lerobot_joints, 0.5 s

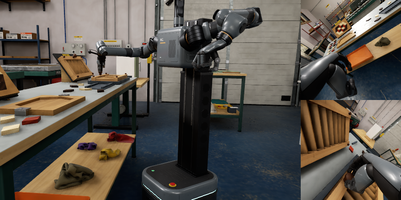R joints -29 73 25 107 41 -105 108, 325 -679 939, -1 -1 -100, -38 -92 1, 21, tips 17 27 123, 25 64 124, 6 65 124, -14 43 56. L joints 85 147 -98 118 132 -54 -50, 322 549 995, 1 0 -100, -91 42 -1, 12, tips 18 -27 107, 26 -66 109, 6 -44 75, -13 -40 67. Torso joints 617. Base. Camera 1055 1316 1051, -51 -84 -17, -85 52 2
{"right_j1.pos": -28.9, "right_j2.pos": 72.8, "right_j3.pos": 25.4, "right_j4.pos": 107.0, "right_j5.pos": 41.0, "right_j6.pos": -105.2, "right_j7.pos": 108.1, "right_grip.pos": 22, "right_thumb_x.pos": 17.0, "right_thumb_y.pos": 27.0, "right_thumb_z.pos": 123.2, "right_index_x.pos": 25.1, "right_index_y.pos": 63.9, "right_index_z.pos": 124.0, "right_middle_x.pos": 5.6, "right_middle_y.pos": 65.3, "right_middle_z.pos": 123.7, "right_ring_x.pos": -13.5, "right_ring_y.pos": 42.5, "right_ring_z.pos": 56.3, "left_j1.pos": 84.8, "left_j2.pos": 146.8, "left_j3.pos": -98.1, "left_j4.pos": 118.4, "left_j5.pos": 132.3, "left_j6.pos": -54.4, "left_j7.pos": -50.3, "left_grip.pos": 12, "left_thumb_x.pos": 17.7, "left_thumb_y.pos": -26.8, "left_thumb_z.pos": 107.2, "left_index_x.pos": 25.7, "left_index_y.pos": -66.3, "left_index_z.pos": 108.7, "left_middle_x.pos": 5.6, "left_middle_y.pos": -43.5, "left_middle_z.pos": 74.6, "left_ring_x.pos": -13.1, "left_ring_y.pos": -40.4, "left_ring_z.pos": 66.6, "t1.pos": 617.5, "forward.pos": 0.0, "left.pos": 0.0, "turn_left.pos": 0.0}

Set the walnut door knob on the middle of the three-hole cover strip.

{"right_j1.pos": 0.3, "right_j2.pos": 94.6, "right_j3.pos": -11.4, "right_j4.pos": 83.7, "right_j5.pos": 83.5, "right_j6.pos": -115.4, "right_j7.pos": 158.5, "right_grip.pos": 6, "right_thumb_x.pos": 18.8, "right_thumb_y.pos": 51.5, "right_thumb_z.pos": 115.2, "right_index_x.pos": 24.5, "right_index_y.pos": 53.7, "right_index_z.pos": 121.2, "right_middle_x.pos": 5.6, "right_middle_y.pos": 50.4, "right_middle_z.pos": 117.5, "right_ring_x.pos": -13.3, "right_ring_y.pos": 41.9, "right_ring_z.pos": 57.0, "left_j1.pos": 84.3, "left_j2.pos": 146.9, "left_j3.pos": -97.4, "left_j4.pos": 118.5, "left_j5.pos": 132.6, "left_j6.pos": -54.6, "left_j7.pos": -50.2, "left_grip.pos": 12, "left_thumb_x.pos": 17.7, "left_thumb_y.pos": -26.7, "left_thumb_z.pos": 107.2, "left_index_x.pos": 26.1, "left_index_y.pos": -66.2, "left_index_z.pos": 108.7, "left_middle_x.pos": 5.6, "left_middle_y.pos": -43.3, "left_middle_z.pos": 74.4, "left_ring_x.pos": -13.2, "left_ring_y.pos": -40.4, "left_ring_z.pos": 66.7, "t1.pos": 614.9, "forward.pos": 0.0, "left.pos": 0.0, "turn_left.pos": 0.0}
